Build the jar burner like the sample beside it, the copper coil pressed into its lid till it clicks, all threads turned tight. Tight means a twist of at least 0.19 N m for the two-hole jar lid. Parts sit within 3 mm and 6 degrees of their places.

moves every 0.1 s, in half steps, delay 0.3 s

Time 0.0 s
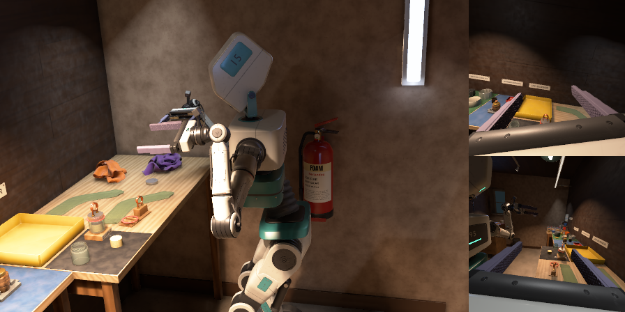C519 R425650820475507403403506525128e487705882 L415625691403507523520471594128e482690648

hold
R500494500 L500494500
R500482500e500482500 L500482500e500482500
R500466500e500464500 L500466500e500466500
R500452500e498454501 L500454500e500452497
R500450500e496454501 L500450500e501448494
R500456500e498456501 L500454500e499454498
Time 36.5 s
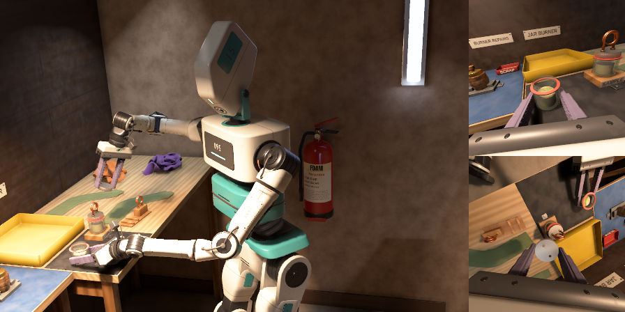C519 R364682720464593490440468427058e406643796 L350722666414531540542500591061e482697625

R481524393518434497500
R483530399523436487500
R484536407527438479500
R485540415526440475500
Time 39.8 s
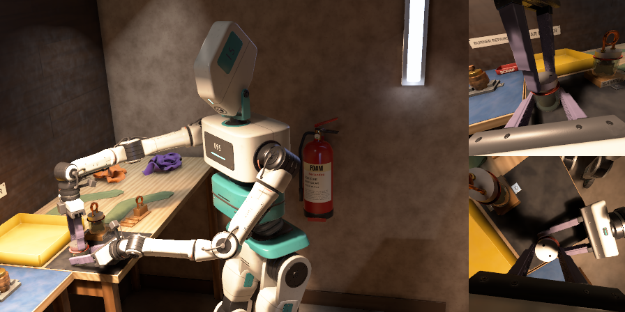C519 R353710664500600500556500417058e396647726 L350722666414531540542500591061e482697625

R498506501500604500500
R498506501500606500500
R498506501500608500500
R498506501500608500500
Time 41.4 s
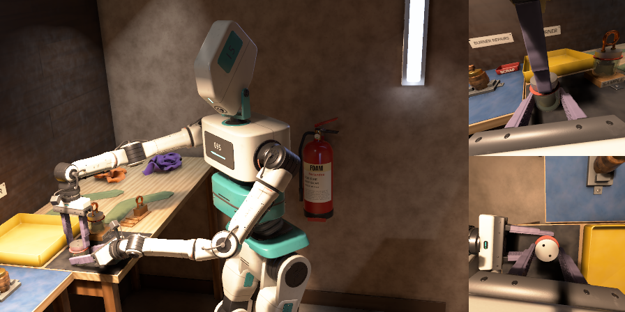C519 R353710665500600500418500558058e397650725 L350722666414531540542500591061e482696625

R498506501500608500500
R498506501500606500500
R498506501500606500500e503516498
R498506501500608500500
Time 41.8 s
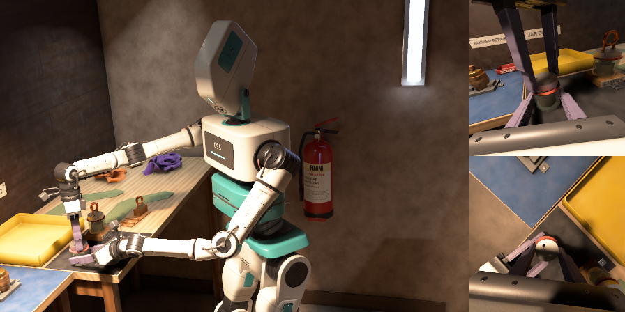C519 R353711665500600500484500599058e397651725 L350722666414531540542500591061e482696625

R498506501501608502500
R498506501501608502500
R498506501500608500500
R498504501500604500500
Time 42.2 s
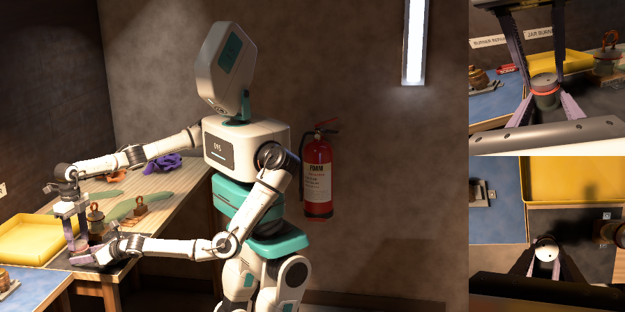C519 R353711665500600500559500581058e398653724 L350722666414531540542500591061e482697625

R498504501500590500500
R498504501500572500500
R498504501500554500500
R498504501498538501500
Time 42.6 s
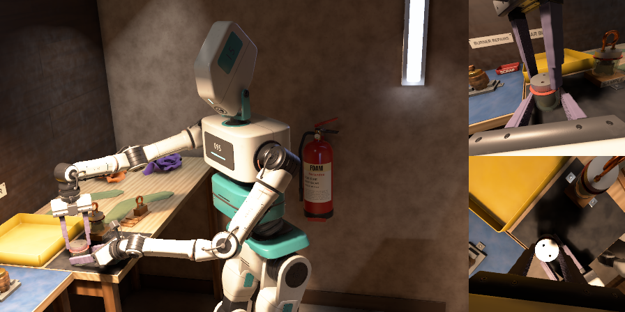C519 R353711665500600500599500517058e398655723 L350722666414531540542500591061e482697625

R498504501500520503500
R498504501500508500500
hold
hold
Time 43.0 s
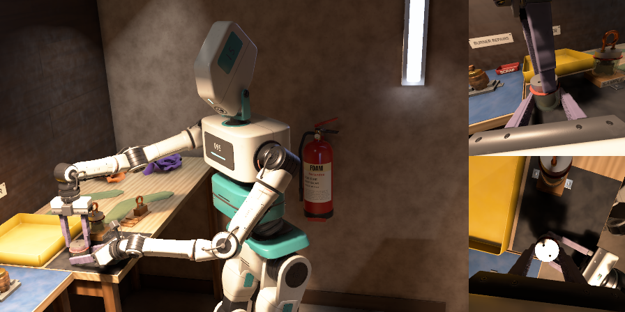C519 R353711665500600500598500482058e398655724 L350722666414531540542500591061e482697625

R500504500500500500511
hold
hold
hold
